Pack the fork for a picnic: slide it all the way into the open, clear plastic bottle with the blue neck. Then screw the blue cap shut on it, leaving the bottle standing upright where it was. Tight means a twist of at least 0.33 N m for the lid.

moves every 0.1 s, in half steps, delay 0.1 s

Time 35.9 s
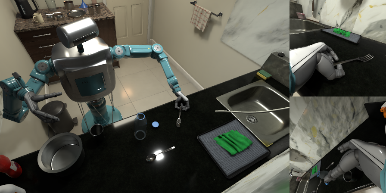C547 R408635357598515515509534406096t515488623i521606624m504606625e323683380 L570719420478562425404500529006t518469607i518439608m507457574e526664522

Lt500496500i501505500
Lt500496500i501505500
Lt500497500i500500499
Lt500501499i500501499
Lt500499498i500503498m500500499
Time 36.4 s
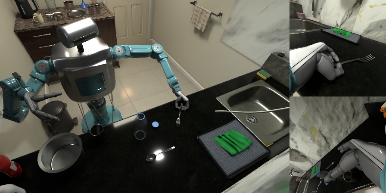C547 R408635357598515515509534406096t515488623i521606624m504606625e323683380 L570719420478562425404500529000t517465607i519444608m507457574e526664522

Lt501498498i501504498m500500497
L500498500i501504498
L500492500504500499500m500500497
L499478498510502497500m500500497
L496466495516502495500t500498499i500503499m500500497
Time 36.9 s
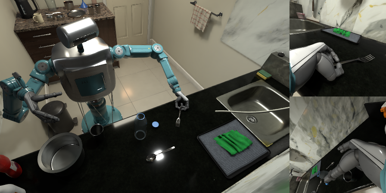C547 R408635357598515515509534406096t515488623i521606624m504606625e323683380 L570719420478563425404500529000t518466606i519444608m507457571e526664522

L491454492524504491500m500500497
L488446489532504489500
L484440487537506488500
L483436485538508487500m500500501
L482434484537508485500e511492460
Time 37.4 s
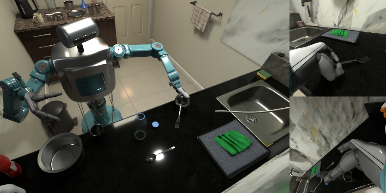C547 R408635357598515515509534406096t515488623i521606624m504606625e323683380 L568707419481580443405500532000t518466607i519445608m507456567e526661521

L479432484537510485500
L472420479536516484500
L463412470533522484500
L454400462529526482500m500500499
L449394459528530480500
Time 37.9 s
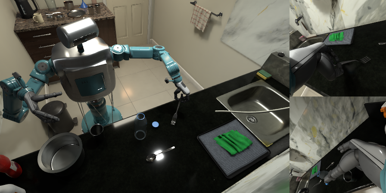C547 R408635357598515515509534406096t515488623i521606624m504606625e323683380 L562688414489596474410502544000t518466607i519445608m507456568e529659508

L446390459526534479500
L445390457526534479500e491448412
L445390457528534480500t500497498i501504498
L445392457526534479500t500496498i501505498m500499499
L442398457522536477500
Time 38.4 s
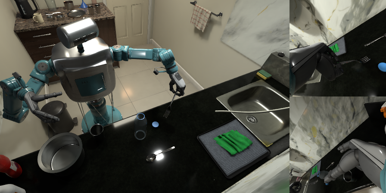C547 R408635357598515515509534406096t515488623i521606624m504606625e323683380 L548659404504600500428503569000t518466607i519445608m507456567e528648485

L440404454521536475500m500499498
L437410453517538473500i501505497
L434416450515540470500
L433420452512540470500
L433422452512540470500e446442459
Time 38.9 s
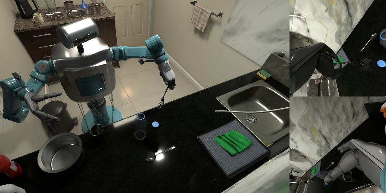C547 R408635357598515515509534406096t515488623i521606624m504606625e323683380 L533634392530595512457502590001t518466607i519445609m507455565e517631466

L433428452510540471500
L433436452508540475500
L433456452506536482500
L434474450502532490500t500497498
L435488452499528496500t500498499i500503498m500501501
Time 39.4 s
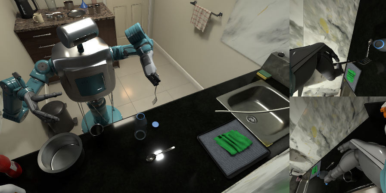C547 R408635357598515515509534406096t515488623i521606624m504606625e323683380 L516616379554584505491500600001t518466607i519445609m507455565e502619455

L439496457499524498500m500501502
L454500465500518500500
L470500478500512500500m499500502
L487500490
L496500498498502501500
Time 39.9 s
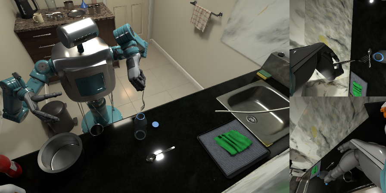C547 R408635357598515515509534406096t515488623i521606624m504606625e323683380 L502614369556583495511499599001t518466607i519445608m507456567e494617449

hold
hold
L506514501504500502500
L510530500508500504500
L512546498509500505500
